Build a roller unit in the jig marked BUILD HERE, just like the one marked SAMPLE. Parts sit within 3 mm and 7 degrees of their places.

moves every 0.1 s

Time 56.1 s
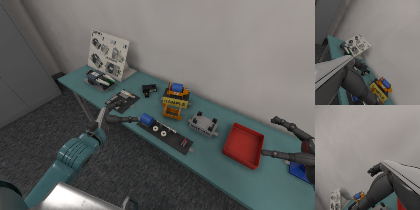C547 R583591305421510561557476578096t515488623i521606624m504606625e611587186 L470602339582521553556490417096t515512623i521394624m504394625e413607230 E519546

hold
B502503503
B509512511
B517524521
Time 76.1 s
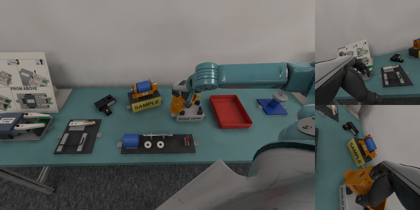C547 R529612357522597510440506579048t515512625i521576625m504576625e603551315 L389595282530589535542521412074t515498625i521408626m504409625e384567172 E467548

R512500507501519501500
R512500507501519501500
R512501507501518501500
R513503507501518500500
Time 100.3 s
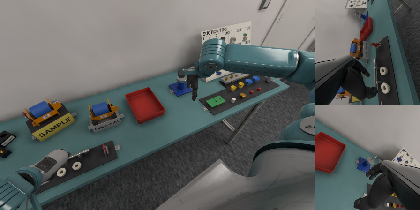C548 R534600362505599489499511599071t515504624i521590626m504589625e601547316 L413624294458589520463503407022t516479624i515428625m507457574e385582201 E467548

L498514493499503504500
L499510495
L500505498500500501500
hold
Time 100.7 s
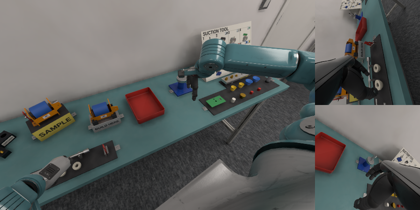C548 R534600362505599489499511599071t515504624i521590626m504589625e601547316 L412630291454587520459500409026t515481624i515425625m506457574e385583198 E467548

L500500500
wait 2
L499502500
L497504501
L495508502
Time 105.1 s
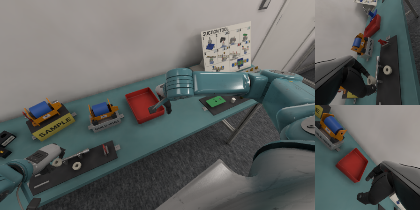C548 R506607342516599507461500592025t515518625i515575625m506543574e581568326 L412627296475596514473507404013t515472624i516434625m506456565e386581201 E467548

R453508471506483496500e452519509 L503491517499491483500
R454508471506483496500e451517505 L504493518499491483500t502488497m500499498
R454508470506483496500e451515502 L504495518499492484500
R454509470505483496500e451513499 L504496519499492484500
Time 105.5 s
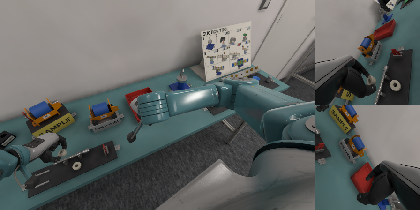C548 R484609331519596520439495579026t515518625i515575625m506543574e557574329 L411622306498599510487510401013t516473624i516434625m506455563e384580209 E467548

R454508471505483496500e452510497 L504496519499491484500
R454508471506483496500e453507494 L504495518500491484500
R455508471506483496500e454504492 L504496518500492483500
R456510471505483496500e458503490 L504496518499492483500
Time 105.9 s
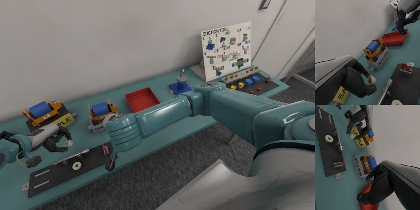C548 R468613319518593533420494560026t515518625i515575625m506543574e540578328 L418621312521597510504510401013t516473624i516434625m506455562e393582212 E467548

R457511473505484497500e461503488 L504497518499491484500
R460513475505485497500e465502487 L505496518499491484500
R463515476504485497500e468502486 L505497517499492484500
R464516477504486497500e471502485 L503497518499492484500
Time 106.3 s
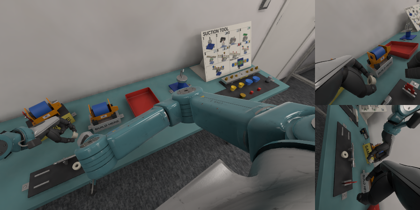C548 R446617309515589544409495541026t515518625i515575625m506543574e520578322 L417618321543590512516505401013t516473624i516434625m506455562e389584220 E467548

R464517477504486498500e472501483 L502499519499491484500
R465518477504486498500 L500500520500491484500
R465518478504487497500 L498502519499492484500
R467517479504488497500e480510475 L496503520499491484500
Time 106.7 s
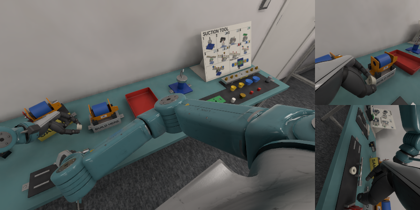C548 R432624298510585552402498522026t515518625i515575625m506543574e509578312 L419617328561577517529498404013t516473624i516434625m506455562e396585224 E467548

R470516480503488498500e486517473 L494503521499491484500
R476513484503490499500e491515477 L495504521499491484500
R483509489502493499500 L495504522499492484500
R491505494501496500500 L497503521500492486500
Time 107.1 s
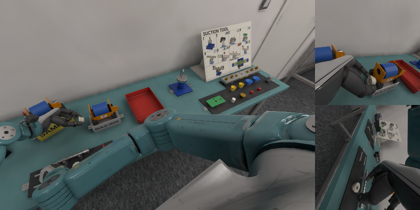C548 R420630293505582557400500509026t515518625i515575625m506543574e502583304 L416618339576561524539488409013t516473624i516434625m506455562e399586234 E467548

R497502498 L501504518500493488500
L503503514499495491500
L504501510499497494500
L503501506500498498500
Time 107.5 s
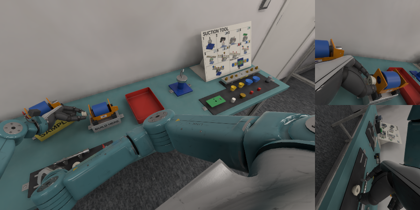C548 R420630291504582558400500506026t515518625i515575625m506543574e503583302 L418619344582549530544481412013t516473624i516434625m506455562e405586238 E467548

hold
hold
hold
R500502502 L500500501
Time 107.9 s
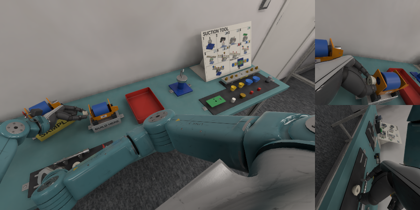C548 R419630293504582557400500507026t515518625i515575625m506543574e502583303 L417619347582549530544481412013t516473624i516434625m506455562e404586240 E467548

R500505504 L501500501
R500508506 L503500502
R501510507 L505500502
R501512508e506507498 L506500503
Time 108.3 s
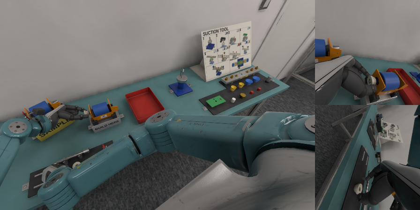C548 R419634295504582557400500507026t515518625i515575625m506543574e503584304 L419619347582549530544481412013t516473624i516434625m506455562e405586240 E467548

R501513509e508511495 L506500503
R501511508e507509496 L506500503
R501509506 L505500503
R500505504500500500500 L504500502
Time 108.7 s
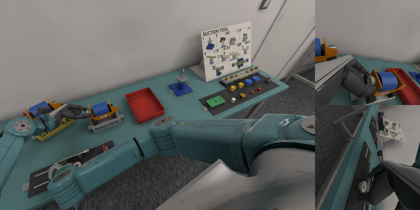C547 R424639297503582558400500505026t515518625i515575625m506543574e510588302 L425620347581549532546481413013t516473624i516434625m506455562e412587239 E467548

R500503502 L502500501
hold
R500501500
hold
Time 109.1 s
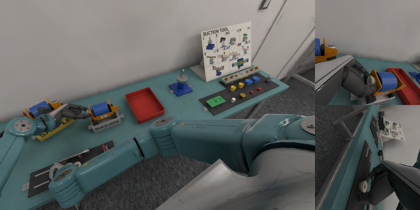C548 R422641297504582557400500507026t515518625i515575625m506543574e509590301 L424621347581549531544481412013t515473624i515434625m506455562e409588240 E467548

hold
Rt500504500i500498500
Rt500506500i500495500
hold
Rt500505500i500495500
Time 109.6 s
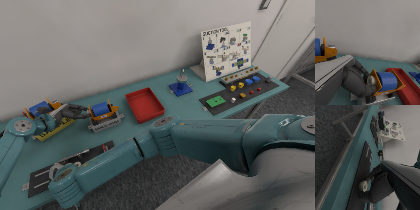C548 R422641297504582557400500507019t515523625i516571625m506543574e509590301 L424621347581549530544481412013t515473624i515434625m506455562e409588240 E467548

Rt500505500i500495500
Rt500505500i500495500
Rt500505500i500495500
Rt500504499i500496499m500500499
R500499500t501509497i501491497m500500497
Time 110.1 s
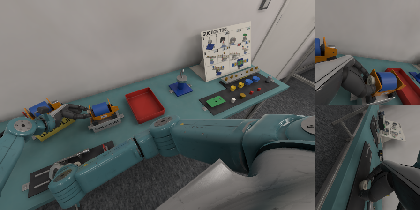C548 R422641297504582557400500507014t515527625i515568626m506543574e509590301 L424621347581549530544481412013t515473624i515434625m506455562e409588240 E467548

R500498500t501513496i502487496
R500494500499500500500m500500497
R500491501498500501500t501513497i501488497m500500497
R499487501496502503500t500508498i500492498m500500497
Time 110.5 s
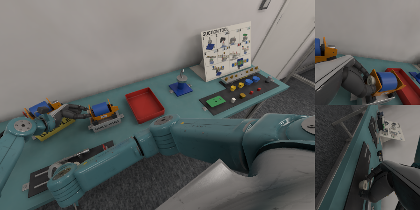C548 R422640297504582556400500507012t515528624i516567625m506543571e509589302 L424621347581549530544481412013t515473624i515434625m506455562e409588240 E467548

R498486500494504504500t500505499i500495499m500500497
R498487500490506506500m500500497
R498490501488508508500m500500497e505498508
R497491501487508509500m500501498e504495510
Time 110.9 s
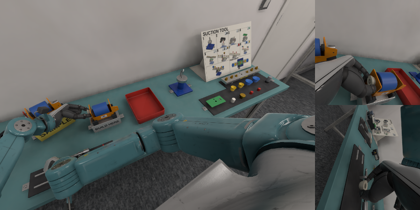C548 R421634296501589546401494514013t515527624i515567625m506543567e511589304 L424621347581549531544481412013t515473624i515434625m506455562e409588240 E467548

R496491500486508509500e505498507
R496493500486509509500e507504502
R495496500486509509500e507507499
R493497501486508510500
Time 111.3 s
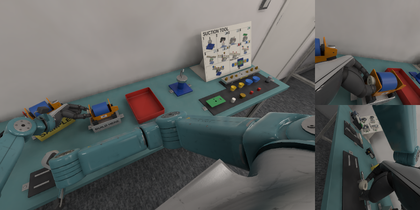C548 R416629297492596526406484531014t515527624i515567625m506544565e510588307 L421619349582549530544481412013t515473624i515434625m506455562e406586242 E467548

R492499501487508510500
R492500500487508509500
R491501500486508509500 Lt503488497
R491501500486509510500
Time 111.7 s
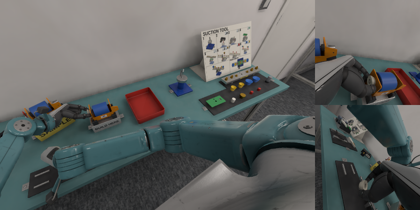C548 R412629297482598510412480544014t515527624i515567625m506544565e512591305 L421619349582549530544481412013t515473624i515434625m506455562e406586242 E467548

R492502500486509510500
R492502500486508509500
R491502501487508509500
R491501500487508510500e503506493
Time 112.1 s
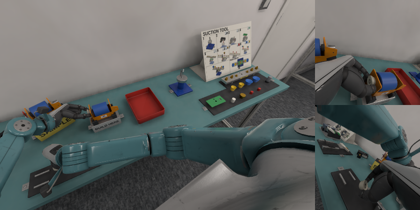C548 R407629296467594491423479560014t515527624i515567625m506544565e514595300 L421619349582549530544481412013t515473624i515434625m506455562e406586242 E467548

R492502500486509510500e502503496
R492502500486509509500e501502498 L502500501500500499500
R491502500486508509500e500501499
R491502500487508510500e500501499
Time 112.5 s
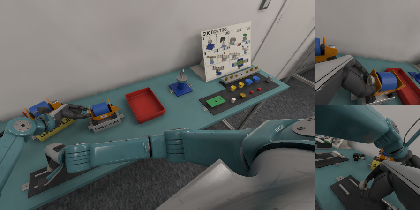C548 R403630296453585477434483574014t515527624i515567625m506544565e515596299 L421619349582549530543481412013t515473624i515434625m506455562e406586242 E467548

R492502500487509510500e500502498
R492504501486509509500e500503496
R491507503486508509500e499502494
R492509505487508510500e498502494
